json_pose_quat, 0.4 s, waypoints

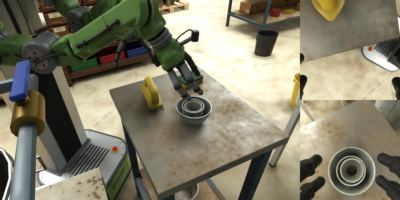R 643 -43 937, 51 15 -85, 28 -96 0, 78, tips 18 -47 147, 18 47 147, -18 47 147, -18 -47 146. L 369 126 894, 2 -7 -100, -88 -48 2, 126, tips 18 74 147, 18 -74 147, -18 -74 147, -18 74 147. Camera 755 -563 1284, -35 72 -60, 92 38 -8
{"right": {"position": [0.643, -0.043, 0.937], "rotation": [0.040, -0.951, -0.137, -0.275], "gripper": 0.078, "thumb": [0.018, -0.047, 0.147], "index": [0.018, 0.047, 0.147], "middle": [-0.018, 0.047, 0.147], "ring": [-0.018, -0.047, 0.146]}, "left": {"position": [0.369, 0.126, 0.894], "rotation": [0.025, 0.860, -0.509, 0.024], "gripper": 0.126, "thumb": [0.018, 0.074, 0.147], "index": [0.018, -0.074, 0.147], "middle": [-0.018, -0.074, 0.147], "ring": [-0.018, 0.074, 0.147]}}

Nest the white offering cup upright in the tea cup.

{"right": {"position": [0.609, -0.053, 0.977], "rotation": [0.039, -0.952, -0.137, -0.272], "gripper": 0.082, "thumb": [0.018, -0.049, 0.147], "index": [0.018, 0.049, 0.147], "middle": [-0.018, 0.049, 0.146], "ring": [-0.018, -0.049, 0.146]}, "left": {"rotation": [0.024, 0.860, -0.509, 0.024]}}
